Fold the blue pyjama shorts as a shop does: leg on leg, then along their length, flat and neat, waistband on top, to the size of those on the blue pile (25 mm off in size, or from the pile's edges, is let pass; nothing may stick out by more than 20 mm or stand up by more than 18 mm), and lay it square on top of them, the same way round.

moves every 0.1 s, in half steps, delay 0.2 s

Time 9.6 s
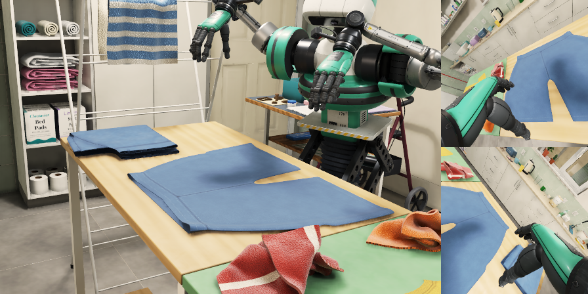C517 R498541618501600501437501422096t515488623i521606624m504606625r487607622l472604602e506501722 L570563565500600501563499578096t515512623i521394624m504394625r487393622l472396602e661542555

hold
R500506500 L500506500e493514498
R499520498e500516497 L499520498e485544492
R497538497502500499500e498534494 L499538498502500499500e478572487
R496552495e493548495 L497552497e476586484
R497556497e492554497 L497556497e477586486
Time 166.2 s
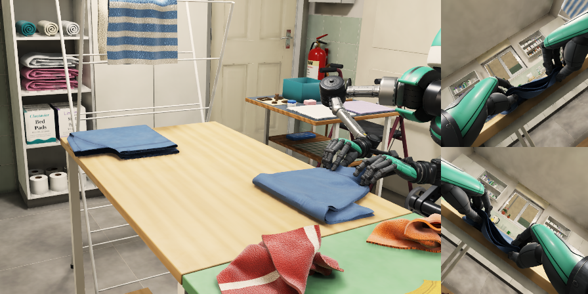C517 R587616590440557444459418460001t515538624i521554627m502554626r487548622l473549609e608580706 L602618564420557481555582513000t521437619i521422625m502445628r488442620l473438609e717606517

Lt493526504i499515499m501489498r499495501
Lt492528503i499512499
Lt495520500i499505499m501496498r500499500
Lt497514500i501500500m500501500
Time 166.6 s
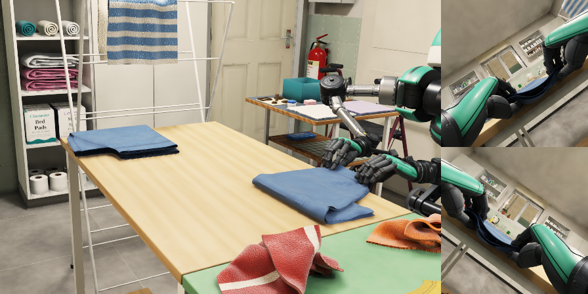C517 R587616591440557444459418460001t515538624i521554627m502554626r487548622l473549609e608579706 L602618563420557481556582513010t517462624i521437625m504438626r488438622l473435609e717606517

Lt500499500i500498500
Lt502488499i500503500m500501500r500505500l500504500
Lt503477495i499509497m500503498l500505500
Lt501499500i500501500m500503500r500502500l500502500
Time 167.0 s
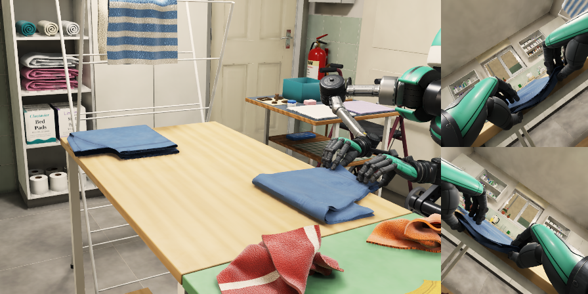C517 R587616591440557444459418460001t515538624i521554627m502554626r487548622l473549609e608579706 L602618563420557481556582513023t513476624i521439625m504437626r488437622l473435609e717606517

Lt500500502i500502501m500504501r500505500l500506500
Lr500505500l500506500
Lt500498501i500504500m500505500r500505500
Lt500494500i500506500m500506500r500506500l500506500
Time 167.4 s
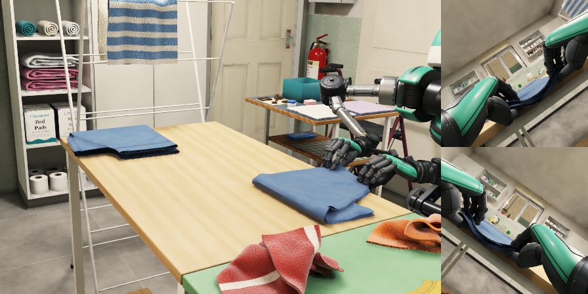C517 R587616591440557444459418460001t515538624i521554627m502554626r487548622l473549609e608579706 L602618563420557481556582513011t515468624i521443625m504440626r488443622l472441610e717606517

Lt500493500m500506500r500505500l500506500
Li500506499m500506499r500506500
Lt500492499i500508498m500506499
Lt500496499m500506499
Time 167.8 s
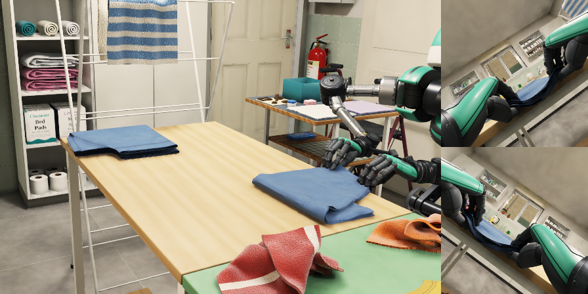C517 R587616591440557444459418460001t515538624i521554627m502554626r487548622l473549609e608579706 L602618563420557481555582513004t515465626i521446627m504446626r487449622l472449610e717606517

Lt501490497i499506498m500502499r500502499
Lt502474491i498513495m500506496
Lt504461482i498520491m501510494
Lt506457477i498524488m501512493
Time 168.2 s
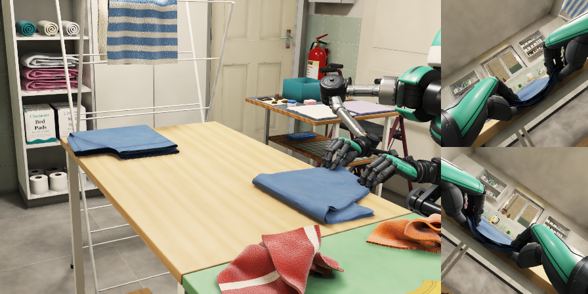C517 R587616591440557444459418460001t515538624i521554627m502554626r487548622l473549609e608579706 L602618563420557481555582513002t515465626i521447626m504448626r487452622l472451610e717606517

hold
Lt506458478
hold
hold
hold
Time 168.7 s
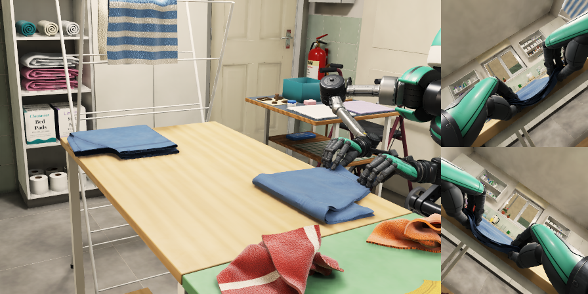C517 R587616591440557444459418460001t515538624i521554627m502554626r487548622l473549609e608579706 L602618563420557481555582513000t515462625i521446627m504448626r487452622l472451610e717606517

hold
R497492500 L497492500
R497482500 L497482497e495488494
R497474500499500498500 L497474497e493484492
R496472501 L497472497
R494470500 L496470495
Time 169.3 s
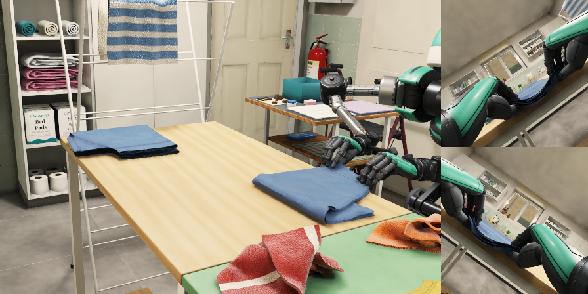C517 R587613591440557444458418461000t515539624i521554627m502554626r487548622l473549609e608578707 L602615563420557481556582513000t515462625i521446627m504448626r487453621l472451610e716604516

R494470500 L495468494
R494468500502500499500 L495468494499500498500
R493468501 L495468494500500497500
R492468499502500499500e503480503 L493468492
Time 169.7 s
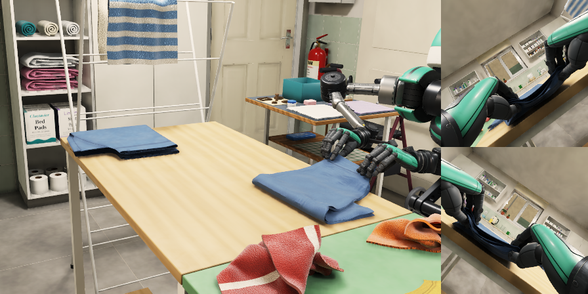C517 R586607591441558444458418460000t515539624i521554627m502554626r487548621l473549609e609576708 L600609562420558481556582513000t515462625i521446627m504448626r487453621l472451610e715602515

R490468498502500499500 L492468491
R488466495502500499500 L491468489500498497500
R486468496 L489468491
R485468498502502499500 L488468489500500497500e490476495
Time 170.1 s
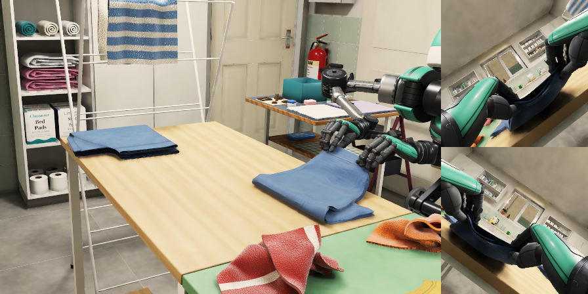C517 R584600590442559444457419459000t515539624i521555627m502553626r487548621l473549609e609572709 L599602561421559482557581514000t515462625i521446627m504448626r487453621l472451610e714599515

R483470496 L488470489500500497500
R485470495502500499500 L487470488
R485472495503500497500 L485472489
R482474495 L485474489500500497500
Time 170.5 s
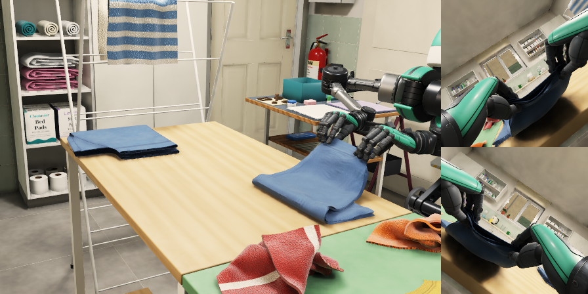C517 R581594588443560444456420459000t515539624i521555627m502553626r487548621l473549609e609569709 L596596559422560482559580514000t515462625i521446627m504448626r487453621l472451610e711595514

R483474493 L485476489
R485478495502502499500 L488478489
R486480496 L489480491
Re500488497 L493486492
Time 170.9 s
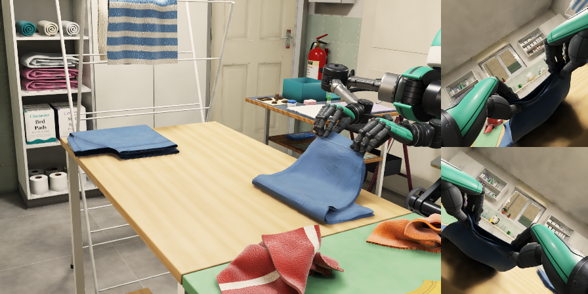C517 R578589587443562445455421457000t515539624i521555627m502553626r487547621l473549609e609567708 L592591557423561482560579514000t515462625i521446627m504448626r487453621l472451610e709592514

R496494501
L500500497
hold
hold
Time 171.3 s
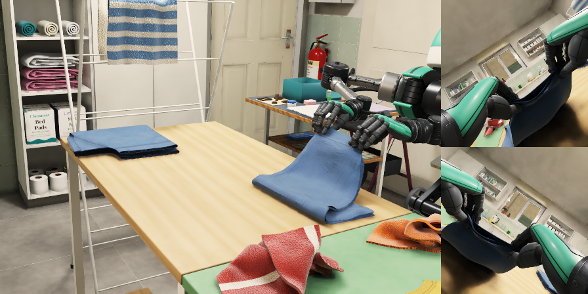C517 R577588586443562446455422457000t515539624i521555627m502553626r487547621l473549609e609566708 L591589557423561482560579514000t515462625i521446627m504448626r487453621l472451610e708592514

R497498503 L500498497
R490488498 L492488494500498497500
R482476492 L482476489e487480501
R477468488 L477468486e484478500
R475464487 L476468484e484480500
R471464485 L474466485
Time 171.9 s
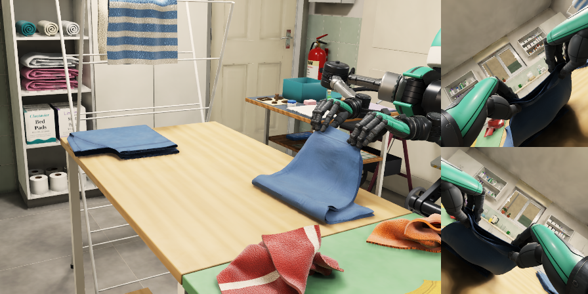C517 R575584585443562446455422458000t515539624i521555627m502553626r487547621l473549609e609564706 L589586555424562482561578514000t515462625i521446627m504448626r487453621l472451610e706589514

R468462485 L473464484
R467460484 L470464484
R467460484 L467464481
R464460481e497476479 L464462481
